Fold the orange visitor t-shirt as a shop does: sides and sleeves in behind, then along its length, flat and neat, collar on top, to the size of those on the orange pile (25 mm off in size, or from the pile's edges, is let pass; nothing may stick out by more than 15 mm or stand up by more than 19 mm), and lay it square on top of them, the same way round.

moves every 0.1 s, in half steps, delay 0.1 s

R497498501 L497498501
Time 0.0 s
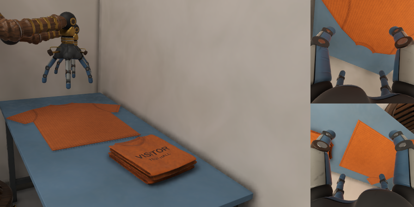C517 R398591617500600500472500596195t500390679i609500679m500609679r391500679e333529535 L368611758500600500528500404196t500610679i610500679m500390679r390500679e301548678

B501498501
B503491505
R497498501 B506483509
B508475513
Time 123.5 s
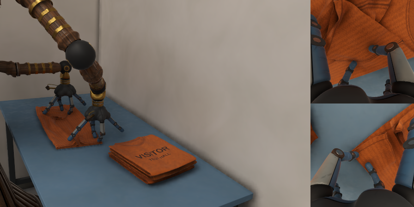C517 R435667622500600500445500584035t500473678i646500657m500527678r353500657e433545531 L367665714500600500426500567062t500541679i643500660m500460679r354500658e278586659

R507502503t500503499i497500503m500494498r502500502 L496480499m500500499
R509502504t500508497i493500506m500488495r506500505 L495480496500498500500t500499500m500501500
R509502504t500511495i493500506m500483491r510500508 L492482493500496500500
R509500505t500507497i492500506m500488494 L482482485500494500500
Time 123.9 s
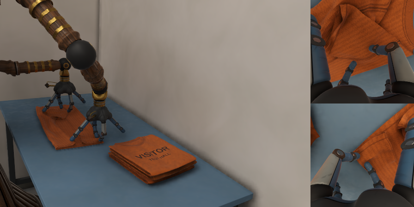C517 R437668622500600500446500584021t500479675i642500661m500520675r358500661e433545532 L366661713500600500425500566063t500541679i643500660m500459679r354500658e277586659

R509498505t500501500i492500506m500498500r508500506 L473482475500492500500
R507498503t500496503i492500506m500506504r508500506 L465482468500490500500e474490467
R509498504t500495503i492500505m500507505r508500505 L460486464500490500500
R511498506t500496503i493500504m500506504r507500504 L465492463500490500500
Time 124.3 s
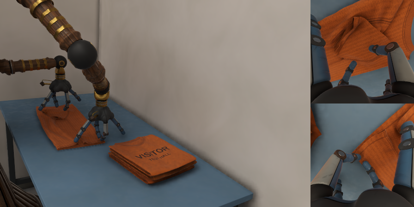C517 R439668623500600500446500584015t500481675i633500668m500515673r368500669e434545533 L360657707500600500420500561062t500541679i643500660m500459679r354500658e272584653

R510498508i497500502m500505503r502500501 L468498466500488500500
R510498508i501500499r499500499 L469502469500488500500
R509500505t500498501i505500497m500503502r495500497 L469506469500488500500
R509500505i507500495m500503502r493500495 L472508472500490500500
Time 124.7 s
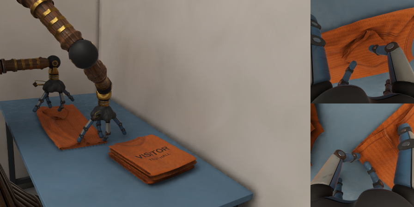C517 R442667625500600500446500584021t500479677i629500670m500519676r372500670e435545535 L353657699500600501415500553062t500541679i643500660m500459679r354500658e265581646

R506498507i507500495r492500495 L477512476498492499500
R505500504i506500495r493500495 L483514483
R505500504t500498501i505500496m499503501r495500496 L489516489e489498502
R503500503i505500497r496500497 L491520495
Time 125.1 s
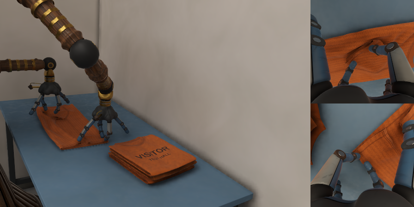C517 R443667625500600500446500584022t500478677i637500665m501520677r363500665e435544536 L349659695500600500413501549062t500541679i643500660m500459679r354500658e260579641

R502500501i504500497 L491524495500500500500
R502500501r497500498 L493528495
Ri502500498 L496528499
Rr499500499 L496518500
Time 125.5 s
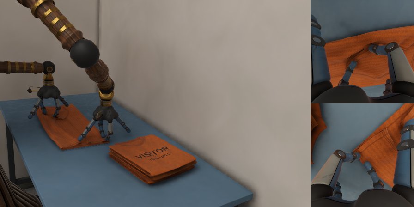C517 R444667626500600500446500584023t500478677i638500664m501521677r358500661e436544537 L348665693500600500413500549062t500541679i643500660m500459679r354500658e259579642

Rr498500498
hold
Rr499500499
R497498501t500498501i505500496 L497500501t500498501i503500498m500503500
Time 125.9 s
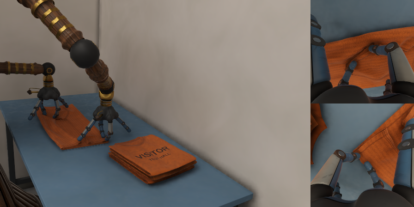C517 R444667626500600500446500584023t500478677i641500662m501521677r356500659e436544537 L348666694501600500413501549061t500540679i643500660m500460679r354500658e259579642

R497490501t500494502m499506502 L497492501t500496499i502500498m500508498r501500501
R497482501t500488502m499513502r498500499 L495484502499502502500t500486494i498500502m500521491r505500505
R497478503t500485501i502500498m500517502r498500498 L494478504499506502500t500479490i492500506m500530485r508500506
R494478504t500489500r498500498 L495476507500506500500t500488495m500517492r508500506
